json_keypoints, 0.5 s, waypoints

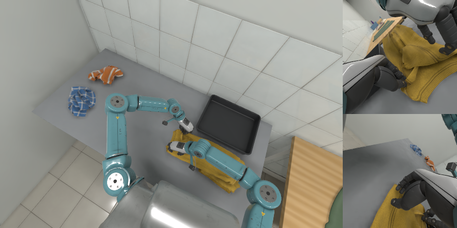R 391 175 818, 0 0 -100, -20 98 0, 26, tips 15 26 124, 21 67 126, 4 68 125. L 524 209 808, 0 0 -100, -20 98 0, 0, tips 15 -38 125, 22 -49 125, 4 -48 124. Base. Camera 158 97 1692, 41 25 -88, 63 -77 7
{"right": {"points": [391.0, 175.2, 938.3, 395.4, 152.4, 818.3, 386.2, 197.7, 818.3], "thumb": [15.3, 26.2, 124.5], "index": [21.1, 67.3, 125.7], "middle": [4.1, 67.6, 125.2]}, "left": {"points": [525.0, 209.4, 927.8, 522.5, 219.0, 807.8, 526.5, 199.4, 807.8], "thumb": [14.9, -37.6, 124.8], "index": [21.6, -49.2, 125.3], "middle": [3.7, -48.3, 124.0]}, "base": [0.0, 0.0, 0.000]}

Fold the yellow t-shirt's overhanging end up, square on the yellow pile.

{"right": {"points": [391.1, 177.0, 927.6, 396.0, 154.5, 807.5, 386.5, 200.0, 807.6], "thumb": [15.5, 26.0, 124.5], "index": [21.1, 67.5, 125.7], "middle": [4.2, 67.5, 125.5]}, "left": {"points": [525.1, 209.5, 927.5, 522.6, 219.2, 807.5, 526.6, 199.6, 807.5], "thumb": [20.5, -77.4, 103.3], "index": [17.6, -22.8, 110.4], "middle": [5.2, -37.9, 117.7]}, "base": [-0.1, 0.1, 0.000]}
